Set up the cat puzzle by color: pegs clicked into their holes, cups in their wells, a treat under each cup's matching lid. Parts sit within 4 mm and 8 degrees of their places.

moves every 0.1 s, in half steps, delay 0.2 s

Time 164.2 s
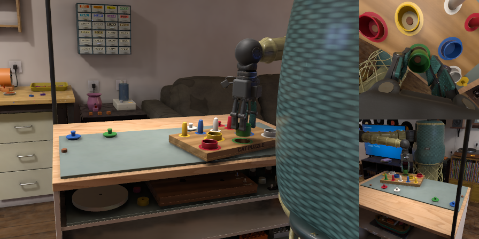C514 R556568525500600500567500575048e665500574

R505500506481500512500
R505500506480500513500
R504500505479500511500
R502500506480500510500
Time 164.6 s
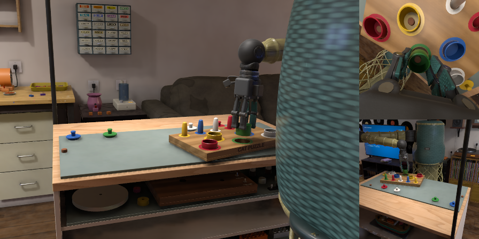C514 R556568526494599489566512574048e672501571

R501502504488500507500
R501502502495500504500
R500498500503500500500
R499496496511500494500
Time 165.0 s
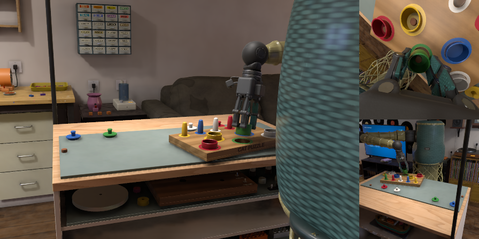C514 R557569528487597478565525572048e680504568

R497498492517500489500
R494498492520500487500
R494498492520500487500
R494498492521500489500e445492517
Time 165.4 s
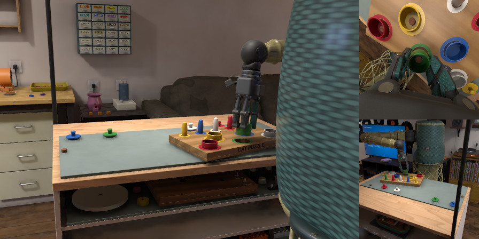C514 R556569527492599486566515574048e677502570

R495498494515500491500
R498498497506500495500
hold
hold
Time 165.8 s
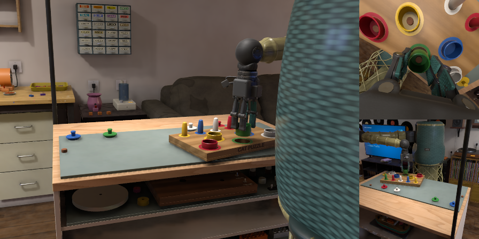C514 R555568526500600499567501575048e666500573

hold
R497514500
R497526500
R500528500
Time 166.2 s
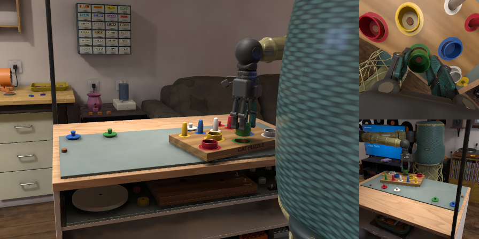C514 R555569526500600499567501575048e666500573

R502524499
R502522499
R500522500
R500520500
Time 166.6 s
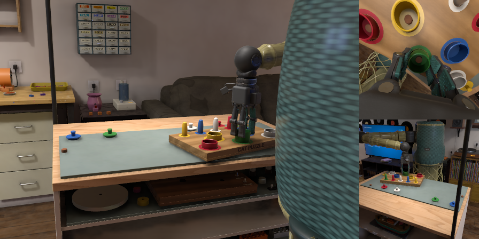C514 R555575526500600499567501575048e665502574

R499514498
R499506498
hold
R499502498
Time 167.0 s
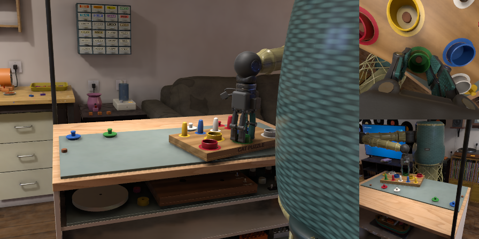C514 R555578526500600499567501575048e665504574

hold
R499502498500500500518
hold
hold
hold
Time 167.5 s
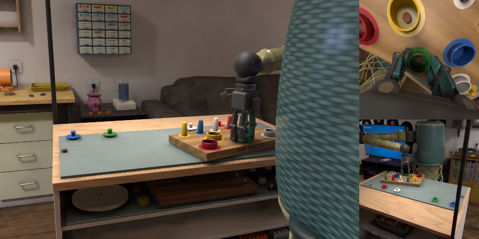C514 R555578525500600499567501575053e664504574

R500496500
R500476500
R500454507e513484497
R506438534e525480491
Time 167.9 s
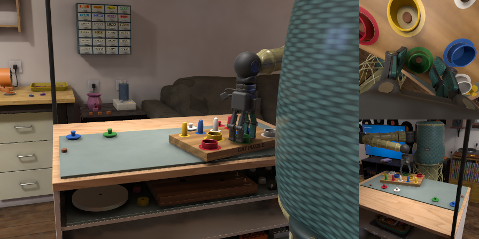C514 R555578526500600499567501575066e665504574

R510436563500500500468e543476484
R516452586e551482481
R517472598e547496482
R518484605e538498484
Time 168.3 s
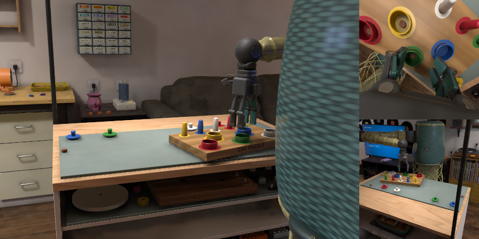C514 R556566533500600499567501575064e670499572

R519494604502500499500e532504486
R520498605
R520500605
R519500604
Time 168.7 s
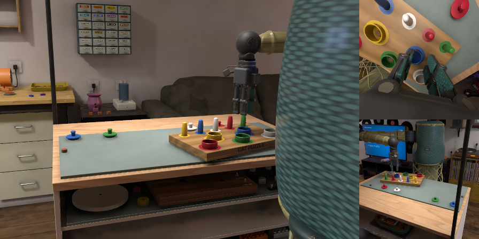C514 R560562556500600499567501575034e680499568

R518502605
R518504605
R518510605e500508500
R517522601e497516502
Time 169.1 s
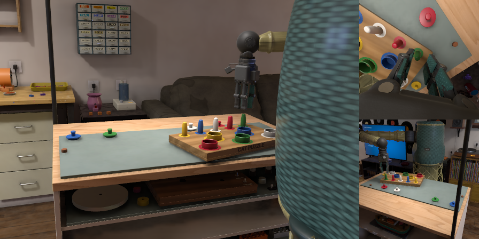C514 R565562579500600499566501575034e684499566

R516534596
R511552580
R508566560
R504560535
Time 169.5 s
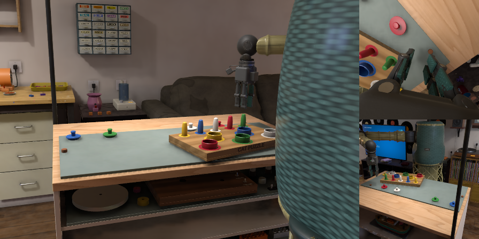C514 R569566602500600498567501575034e684501567

R500542513
R497522500
hold
R499500498
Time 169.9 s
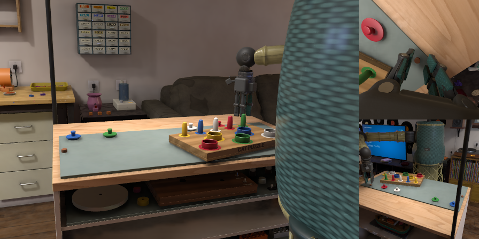C514 R570578611500600499566501575034e681504568

hold
R499502498
R499510498
R499520498
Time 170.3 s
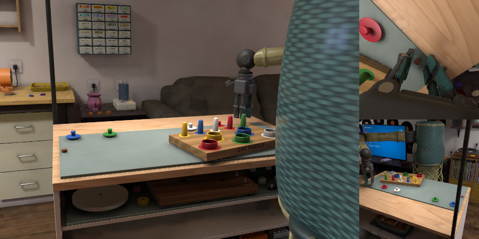C514 R570579611500600500567501575034e681504568

R497526500
R498526501
R500518500
R499510498
